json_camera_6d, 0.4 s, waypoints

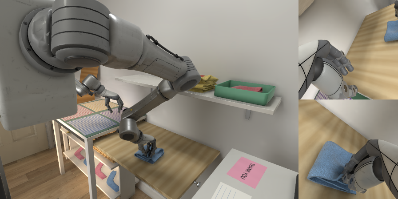R -13 286 904, 6 93 37, 72 -30 63, 0, tips 19 49 131, 23 60 135, 5 61 134, -11 55 131. L -220 70 1100, 10 91 40, -99 14 -6, 31, tips 15 -27 134, 25 -75 136, 7 -75 135, -12 -75 131. Base. Camera 1299, 2 -96 -29
{"right": {"position": [-0.013, 0.286, 0.904], "rotation": [-0.695, -0.225, 0.683, 0.716, -0.301, 0.630], "gripper": 0.000, "thumb": [0.019, 0.049, 0.131], "index": [0.023, 0.060, 0.135], "middle": [0.005, 0.061, 0.134], "ring": [-0.011, 0.055, 0.131]}, "left": {"position": [-0.220, 0.070, 1.100], "rotation": [0.115, 0.393, -0.912, -0.988, 0.139, -0.065], "gripper": 0.031, "thumb": [0.015, -0.027, 0.134], "index": [0.025, -0.075, 0.136], "middle": [0.007, -0.075, 0.135], "ring": [-0.012, -0.075, 0.131]}, "base": [0.000, 0.000, 0.000]}

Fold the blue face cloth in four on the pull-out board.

{"right": {"position": [-0.009, 0.287, 0.901], "rotation": [-0.695, -0.220, 0.684, 0.717, -0.287, 0.636], "gripper": 0.000, "thumb": [0.022, 0.078, 0.114], "index": [0.021, 0.038, 0.124], "middle": [0.006, 0.051, 0.129], "ring": [-0.011, 0.056, 0.131]}, "left": {"position": [-0.220, 0.070, 1.100], "rotation": [0.115, 0.393, -0.912, -0.988, 0.139, -0.064], "gripper": 0.031, "thumb": [0.015, -0.028, 0.135], "index": [0.025, -0.075, 0.136], "middle": [0.007, -0.074, 0.135], "ring": [-0.012, -0.075, 0.132]}, "base": [0.000, 0.000, 0.000]}
